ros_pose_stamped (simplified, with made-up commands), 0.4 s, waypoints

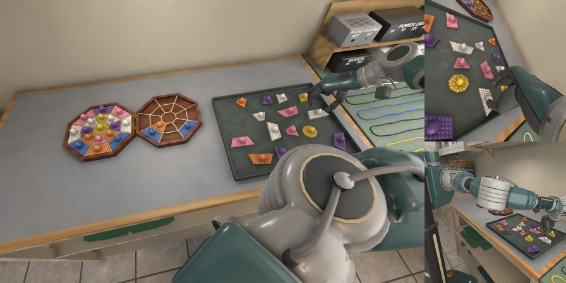R 147 -643 861, 1 0 -100, 97 24 1, 36, tips 15 21 125, 24 72 125, 6 72 125, -10 40 66, -22 39 60. Base. Head -46 57. Camera 97 -57 1345, 38 -39 -84, -72 -69 0
pose: {position: {x: 0.1466, y: -0.6428, z: 0.8613}, orientation: {x: 0.618, y: 0.786, z: 0.003, w: 0.006}}
gripper: {position: 0.0363}
thumb: {thumb_x: 0.0151, thumb_y: 0.0209, thumb_z: 0.1247}
index: {index_x: 0.0238, index_y: 0.0721, index_z: 0.1252}
middle: {middle_x: 0.0064, middle_y: 0.0723, middle_z: 0.1248}
ring: {ring_x: -0.0101, ring_y: 0.0400, ring_z: 0.0660}
little: {little_x: -0.0217, little_y: 0.0392, little_z: 0.0596}
base: {forward: 0.0000, left: 0.0000, turn_left: 0.000}
head: {pan: -0.804, tilt: 0.999}

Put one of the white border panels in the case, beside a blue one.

pose: {position: {x: 0.1386, y: -0.6537, z: 0.8589}, orientation: {x: 0.618, y: 0.786, z: 0.001, w: 0.005}}
gripper: {position: 0.0364}
thumb: {thumb_x: 0.0150, thumb_y: 0.0210, thumb_z: 0.1248}
index: {index_x: 0.0239, index_y: 0.0720, index_z: 0.1252}
middle: {middle_x: 0.0064, middle_y: 0.0730, middle_z: 0.1247}
ring: {ring_x: -0.0102, ring_y: 0.0400, ring_z: 0.0661}
little: {little_x: -0.0211, little_y: 0.0392, little_z: 0.0590}
head: {pan: -0.803, tilt: 0.998}
